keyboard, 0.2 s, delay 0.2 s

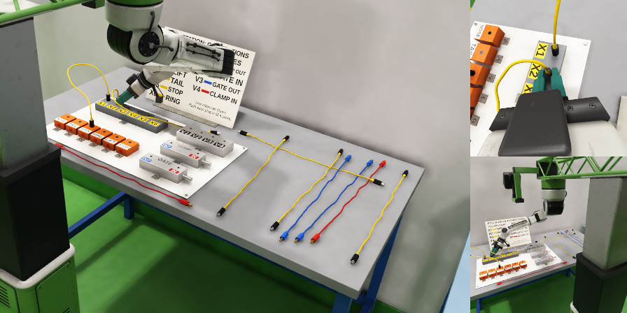R -363 905 1817, -72 69 9, 12 0 99, 15. Base. Camera 1813, 4 53 85, 100 -8 0

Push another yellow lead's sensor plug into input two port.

> z11
